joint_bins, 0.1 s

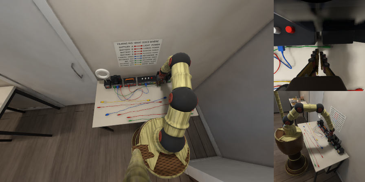R joints 15 43 35 71 2 29 -17, 649 -160 63, 3 1 -100, 1 -100 -1, 4. Torso joints 378. Base. Head -6 61. Camera 46 181 1051, 48 -5 -88, -11 -99 0

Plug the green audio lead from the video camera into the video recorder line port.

128 128 128 128 128 128 128 13 128 128 128 128 128 128
